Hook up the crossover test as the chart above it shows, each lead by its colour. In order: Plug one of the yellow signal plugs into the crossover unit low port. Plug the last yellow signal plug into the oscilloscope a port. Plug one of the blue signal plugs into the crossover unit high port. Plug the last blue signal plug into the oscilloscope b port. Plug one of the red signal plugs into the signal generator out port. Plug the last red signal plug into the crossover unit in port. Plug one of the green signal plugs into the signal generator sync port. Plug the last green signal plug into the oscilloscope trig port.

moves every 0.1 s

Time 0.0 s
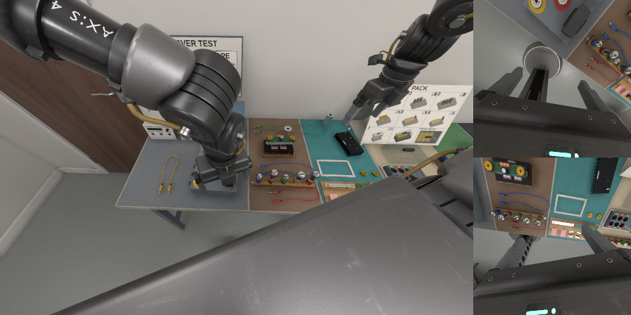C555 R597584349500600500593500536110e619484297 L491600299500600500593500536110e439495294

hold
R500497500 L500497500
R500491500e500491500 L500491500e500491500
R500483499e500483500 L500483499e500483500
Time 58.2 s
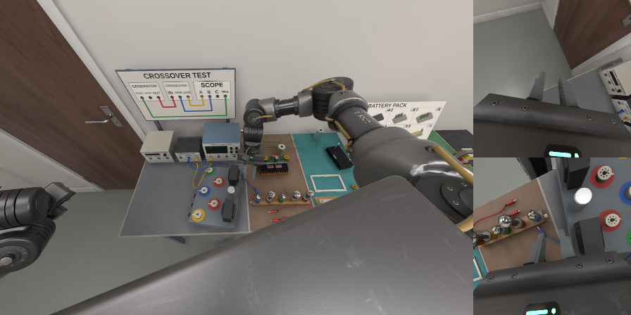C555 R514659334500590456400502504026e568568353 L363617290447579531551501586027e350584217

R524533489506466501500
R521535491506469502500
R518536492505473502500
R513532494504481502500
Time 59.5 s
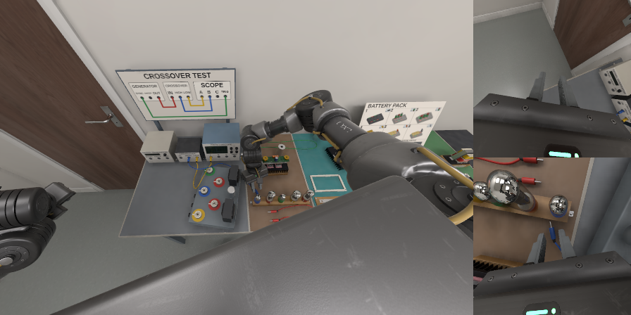C555 R524681330516594468410501457026e560577350 L363617290447579531551501586027e350585217

R501516499
R501518499500501500500
R501516500
R501511500
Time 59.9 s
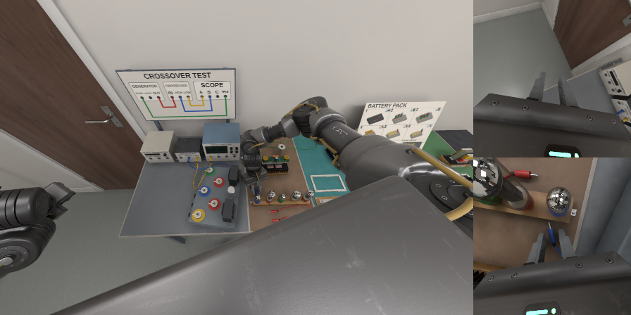C555 R524688330516593468409501458026e559582349 L363617290447579531551501586027e350584217

R500507500500500500474
R500504500
hold
hold
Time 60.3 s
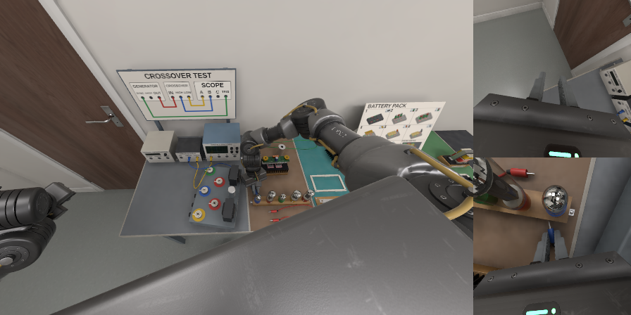C554 R524688330515593468409500458010e559583349 L363617290448579531551501586027e351585218

hold
hold
hold
R504503501
hold
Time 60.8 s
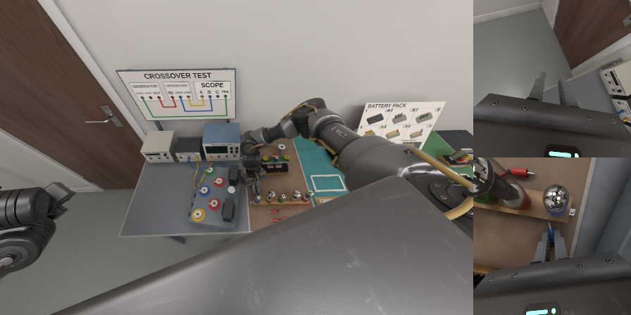C554 R524688330515593468409500458010e559583349 L363617290447579531551501586027e351585218

R504501501501500500500
R503491505502497500500
R501479510504492502500
R497466519508484505500
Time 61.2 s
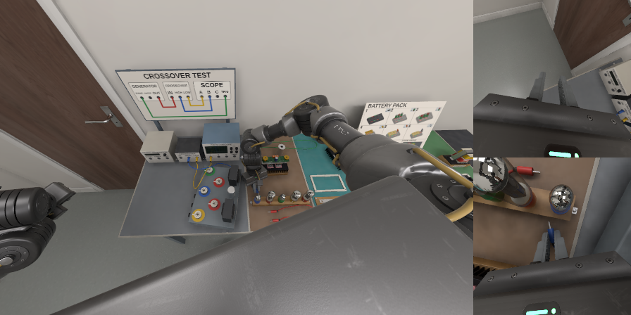C555 R524684331515595471411500454010e559579349 L363617290447579530551501586027e350584217

R495459526511477507500
R493457532512473509500
R493460534510472510500
R492461535508472510500e514460506
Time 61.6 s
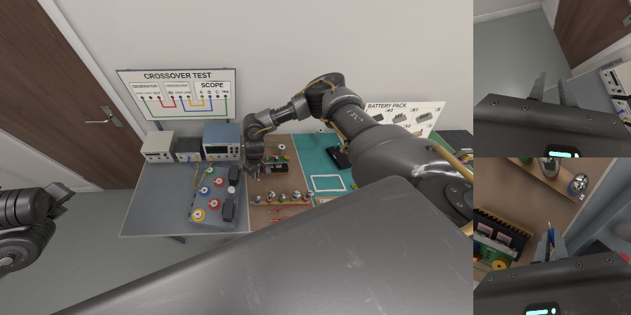C555 R522668344510599491434500425010e565564354 L363617290447579531551501586027e351585218

R490460535507472510500e514461504
R487457534505473509500
R484455531503474507500
R478453525502473505500
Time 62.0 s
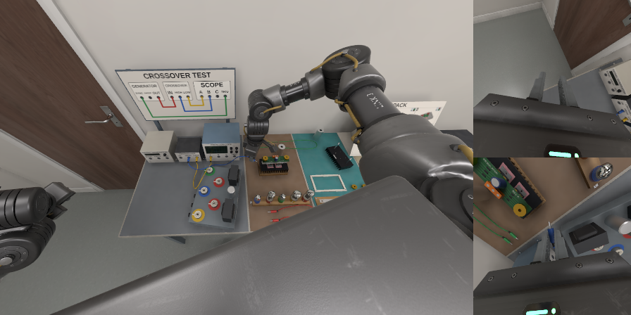C555 R516650358498600500467500405010e569549355 L363617290447579531551501586027e350584217

R473453517501472503500
R468457503500470501500
R465463490500469500500
R464470479500468499500
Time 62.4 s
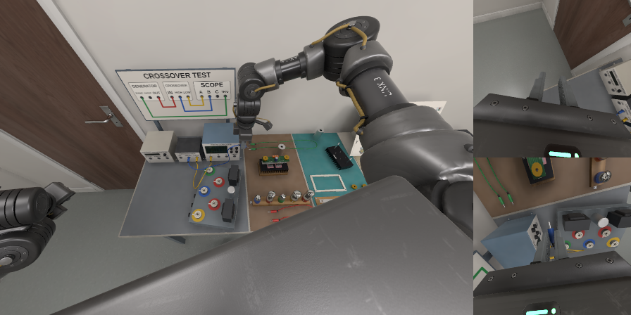C555 R504632360495600500510500400010e561536354 L363617290447579530551501586027e350584217

R465477473500469499500 L500500500
R465484471500468499500
R466490472501467498500e457485493
R469498476502467497500
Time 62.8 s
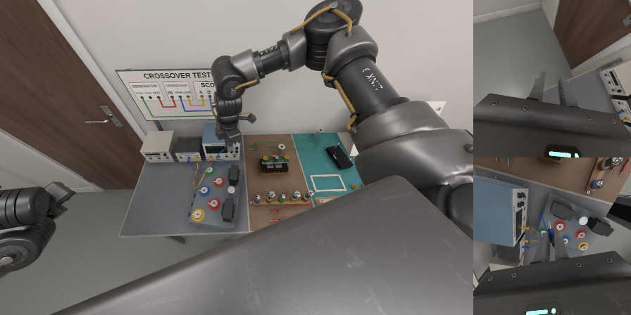C555 R489624349498600499554500416010e545529353 L363617290447579531551501586027e350585218

R471505482504466496500
R475515492506466495500 L500500499
R479523503508467494500 L500500499
R484532514510468494500
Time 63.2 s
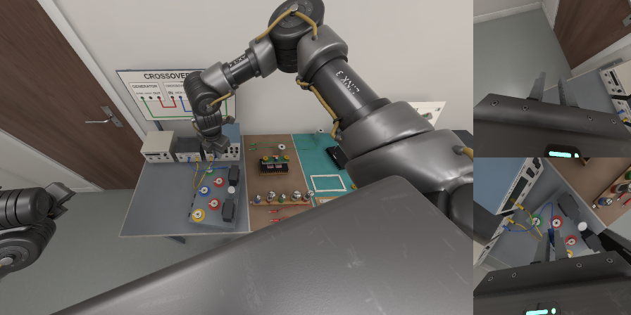C555 R479630345504600507587500451010e527529348 L363617290447579531551501586027e351585217

R489538523512470495500
R493542530514472497500
R496544533514475498500
R499542532512480499500
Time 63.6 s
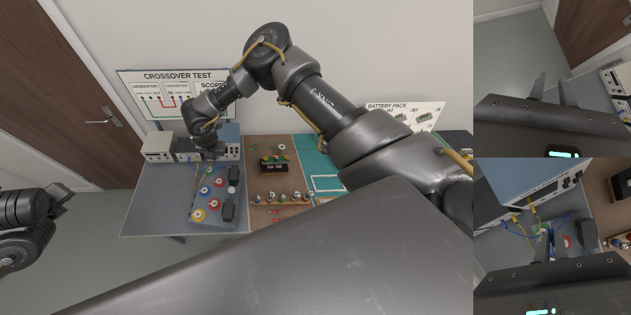C555 R475647356503596527599499489010e517540345 L363617290447579531551501586027e351585217

R500536529509486500500
R501528523506492501500
R501521516503496501500
R501512509
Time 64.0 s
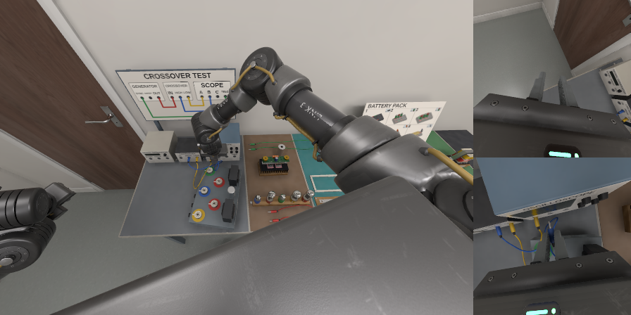C555 R474659365499593536600500504010e516549345 L363617290447579531551501586027e350585217

R500504503501499500500
hold
R501499499500500500500
R501501500
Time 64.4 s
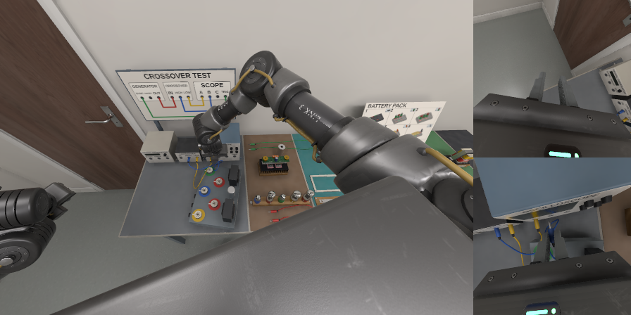C555 R474660366498593536600500505010e516550345 L363617290447579531551501586027e350585217

R500509503497500500500
R500518505494499500500
R500526506493499500500
R501529505493500500500
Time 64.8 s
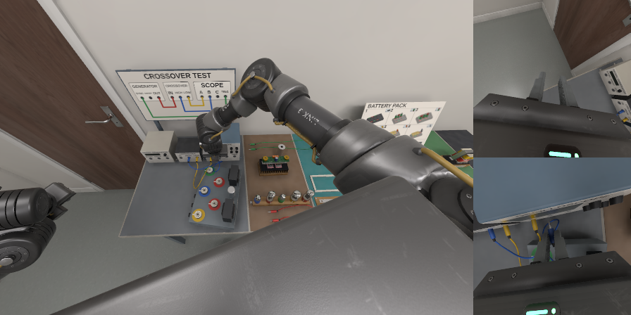C555 R474667368499595530600500506010e517555345 L363617290447579531551501586027e350585217

R500528504
R499524504e492517493
R500517504
R499510503
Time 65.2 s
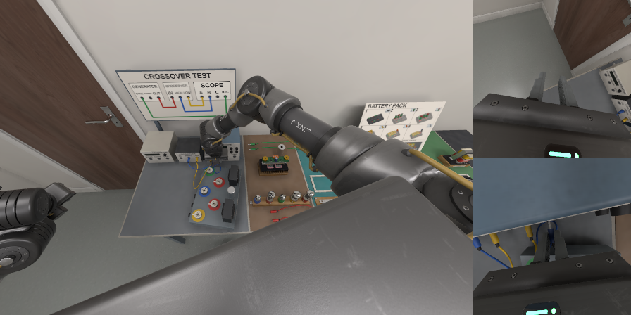C555 R474677369499596526600500506010e515563343 L363617290447579531551501586027e350585217

R500505503501500500500
R501503502502500500500
R501501504503500500500
R500501505504500500500
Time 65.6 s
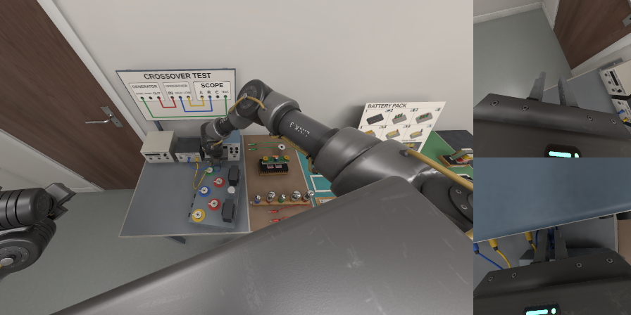C555 R474679371499596529600500506010e514565342 L363617290447579531551501586027e350585217

R500501507505500500500
R500501509506500500500
hold
hold
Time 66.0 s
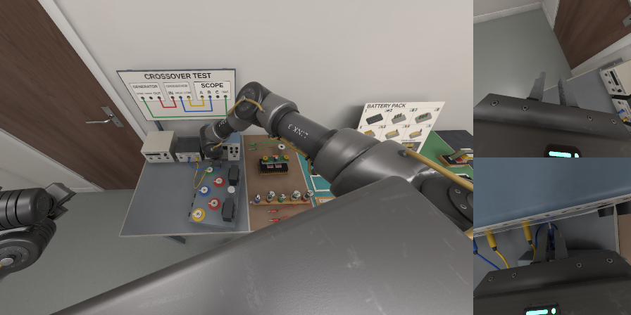C554 R474679372499594533600499506010e513566342 L363617290447579531551501586027e350585218

R500500509 L500500504
L500500503
hold
R501500504
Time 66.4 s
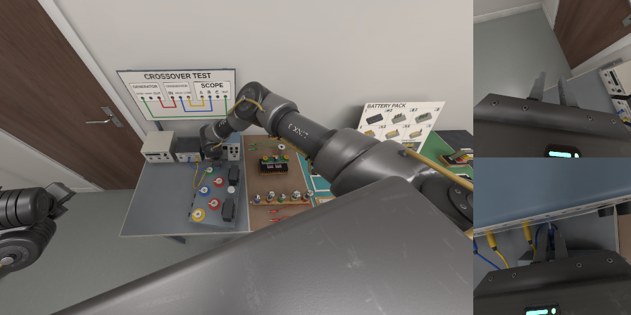C554 R474679372499594533600499506010e513566342 L363617290447579531551501586027e350585218

R502499499
R502500498
hold
hold
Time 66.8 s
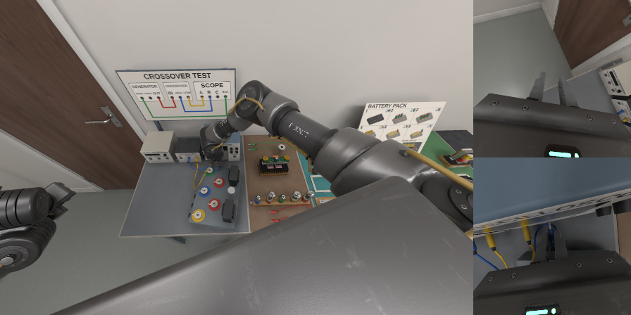C555 R475679370499594535600499506010e514565341 L363617290447579530551501586027e350585217

R499499498
L500500499
hold
hold
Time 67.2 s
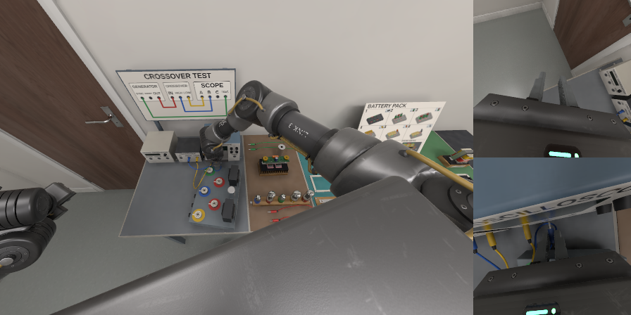C555 R474679370499594535600499506010e514565342 L363617290447579531551501586027e351585217

R499500500
hold
hold
hold
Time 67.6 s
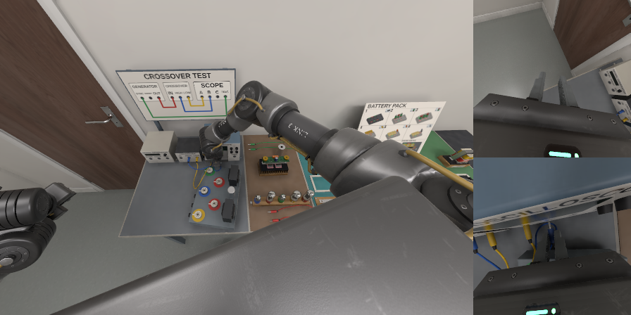C555 R474679370499594535600499506010e513565342 L363617290447579531551501586027e350585217

hold
R500499499496500500500
R499498500493500500500
R499498503496500500500
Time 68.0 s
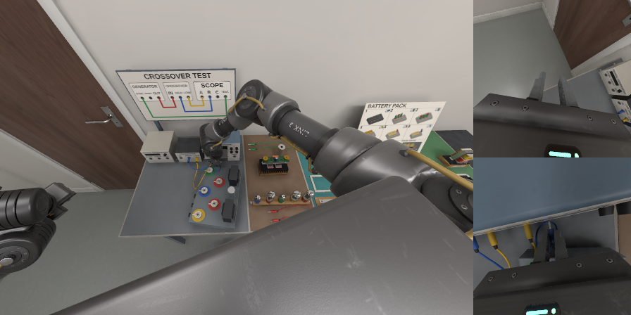C555 R474678370499596529600500506010e514565342 L363617290447579531551501586027e350585217

R500500505501500500500
R500501505505500500500
R500501507505500501500
R500501507503500501500
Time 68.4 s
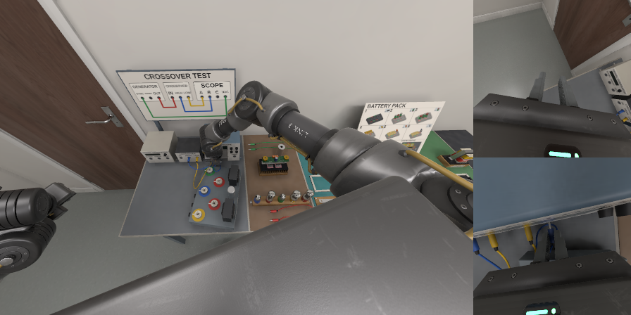C554 R474679372499594533600500506010e513565342 L363617290447579531551501586027e350585218

hold
R499501504501500500500
hold
R499501504
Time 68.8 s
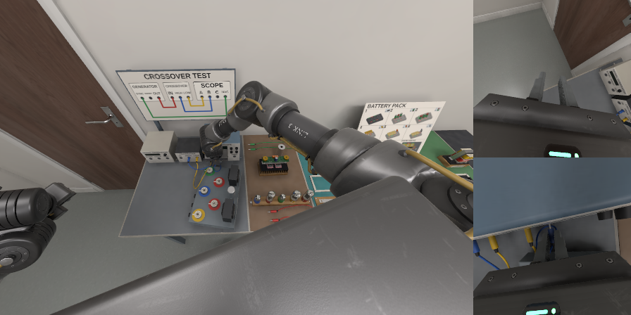C554 R474679372499594534600500505010e513565342 L363617290447579531551501586027e350585218

R500501507
R500500511
R500500515
R500500517e495499498
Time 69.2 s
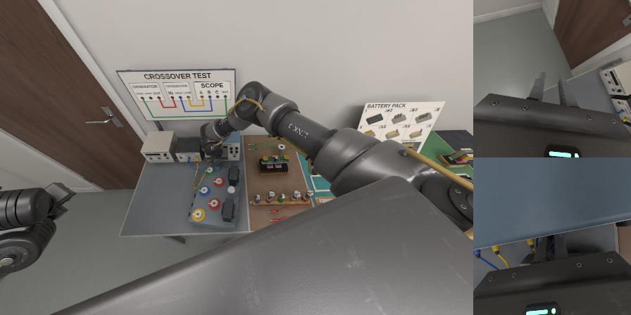C554 R474679374498595533600500506010e513566342 L363617290447579531551501586027e350585218

R500501518504500500500e495500497
R499502518507500501500
R500501515 L500501505
hold
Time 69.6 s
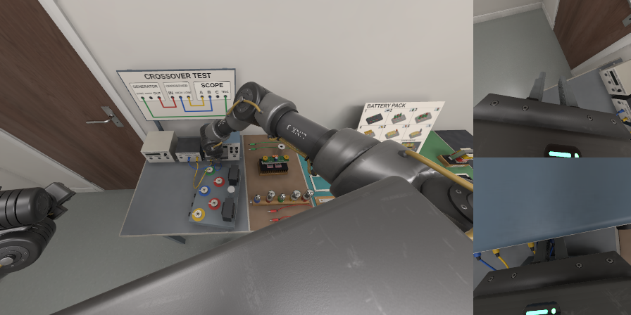C554 R474679375498594535600500506010e512565342 L363617290447579531551501586027e350585219

hold
hold
R501500509502500500500
R501500505500500500500
R501500501
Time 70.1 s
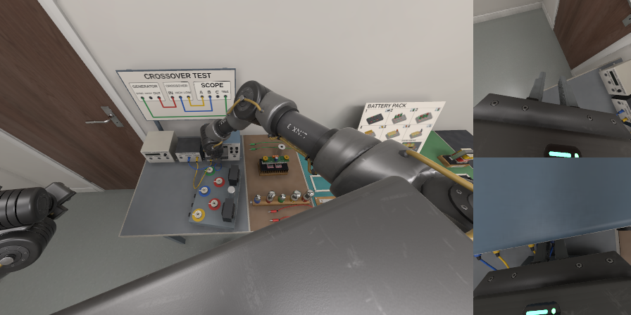C555 R474678374498594534600500506010e513565341 L363617290447579531551501586027e351585218

R501500499500500500500
R501500498
R500500498 L500500499
hold
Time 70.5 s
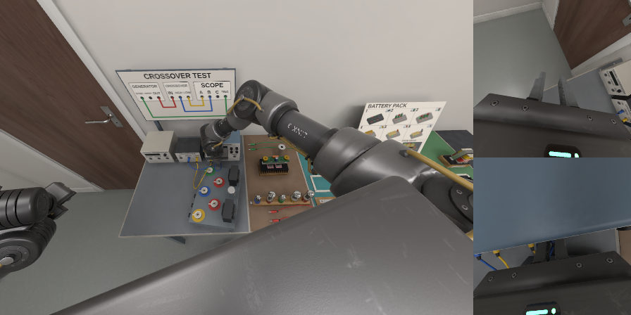C555 R474678374498594535600500506010e513564341 L363617290447579531551501586027e350585217

hold
R500500498500500500516
hold
hold
hold
